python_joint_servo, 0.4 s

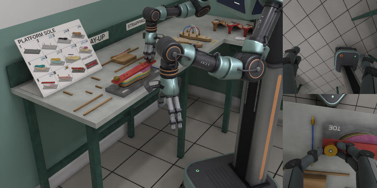R joints -17 40 117 38 -94 -29, 340 -370 889, 0 0 -100, 69 72 0, 31, tips 0 -24 146, 12 23 146, -12 24 147. L joints 25 16 90 16 -115 90, 528 334 972, 0 0 -100, 0 -100 0, 126, tips 0 75 145, 12 -74 147, -12 -74 147. Torso joints 816. Base. Camera 913 1260 1584, -27 -84 -47, -95 31 -2
right.servo_j([-0.289, 0.697, 2.044, 0.659, -1.648, -0.508])
right.gripper.move(0.031)
right.move_thumb(0.000, -0.024, 0.146)
right.move_index(0.012, 0.023, 0.146)
right.move_middle(-0.012, 0.024, 0.147)
left.servo_j([0.438, 0.278, 1.570, 0.279, -2.008, 1.571])
left.gripper.move(0.126)
left.move_thumb(0.000, 0.075, 0.145)
left.move_index(0.012, -0.074, 0.147)
left.move_middle(-0.012, -0.074, 0.147)
torso.move(0.816)
base.move(0.000, 0.000, 0.000)

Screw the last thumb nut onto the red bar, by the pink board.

right.servo_j([-0.281, 0.697, 2.036, 0.667, -1.647, -1.467])
right.move_index(0.012, 0.022, 0.146)
